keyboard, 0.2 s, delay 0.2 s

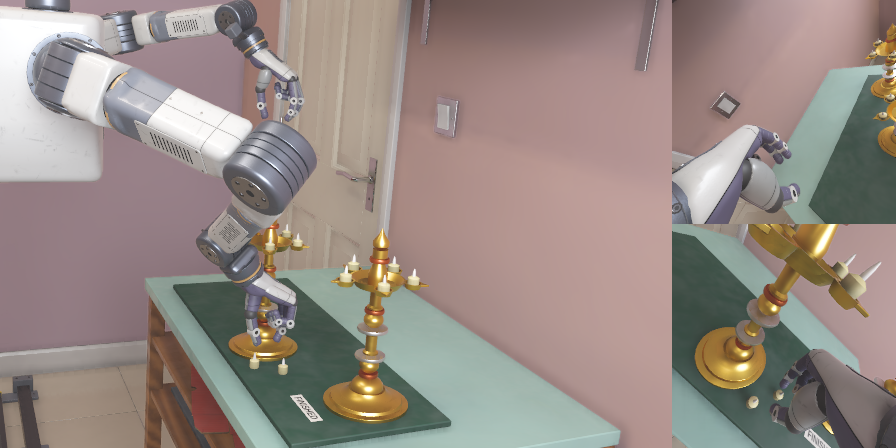R -77 562 1382, 0 100 0, 83 0 56, 14, tips 15 27 124, 15 67 125, 7 44 74, -10 40 66, -22 39 59. L -111 207 1782, 0 100 0, -99 0 10, 36, tips 15 -21 125, 24 -72 126, 6 -73 126, -10 -40 66, -22 -39 60. Base. Camera 1440, 2 24 97, 100 -8 0

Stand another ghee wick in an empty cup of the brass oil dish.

R> d17 f11 s3 x1
